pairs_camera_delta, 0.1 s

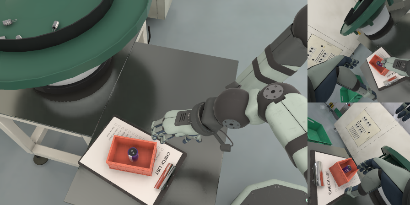R 61 116 844, -28 51 81, -96 -8 -28, 61, tips 12 3 105, 17 76 106, 4 76 105, -11 76 102. L 56 74 648, 4 54 84, 96 22 -18, 81, tips 13 10 103, 18 -89 104, 3 -89 105, -11 -90 102. Camera 920, -4 -54 -84

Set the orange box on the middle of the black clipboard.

R: position x=+0 y=-1 z=+1 grip=+1 thumb thumb_x=+0 thumb_y=-1 thumb_z=+0 index index_x=+0 index_y=+0 index_z=+0 middle middle_x=+0 middle_y=-1 middle_z=+0 ring ring_x=+0 ring_y=+0 ring_z=+0 | L: position x=+0 y=+0 z=+0 rotation rx=+0.0 ry=-0.1 rz=+0.0
